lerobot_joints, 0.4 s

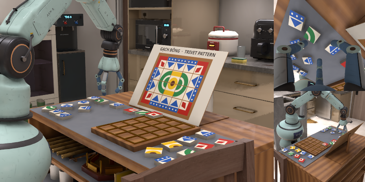R joints -25 41 82 5 50 102, 506 280 79, -4 12 -99, 17 -98 -12, 72, tips 0 -44 147, 38 22 146, -38 22 146. Torso joints 286. Base. Camera -385 -1038 418, 61 76 -21, 78 -63 0
{"j1.pos": -25.4, "j2.pos": 41.0, "j3.pos": 81.7, "j4.pos": 5.1, "j5.pos": 50.1, "j6.pos": 102.0, "grip.pos": 51, "thumb_x.pos": 0.0, "thumb_y.pos": -44.1, "thumb_z.pos": 146.6, "index_x.pos": 38.0, "index_y.pos": 21.9, "index_z.pos": 146.2, "middle_x.pos": -38.2, "middle_y.pos": 22.5, "middle_z.pos": 146.3, "t1.pos": 286.0, "forward.pos": 0.0, "left.pos": 0.0, "turn_left.pos": 0.0}

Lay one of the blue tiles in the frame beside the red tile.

{"j1.pos": -35.6, "j2.pos": 50.9, "j3.pos": 63.9, "j4.pos": -2.8, "j5.pos": 59.0, "j6.pos": 113.0, "grip.pos": 51, "thumb_x.pos": 0.0, "thumb_y.pos": -43.6, "thumb_z.pos": 145.8, "index_x.pos": 38.8, "index_y.pos": 22.5, "index_z.pos": 146.2, "middle_x.pos": -38.2, "middle_y.pos": 22.4, "middle_z.pos": 146.3, "t1.pos": 286.0, "forward.pos": 0.0, "left.pos": 0.0, "turn_left.pos": 0.0}
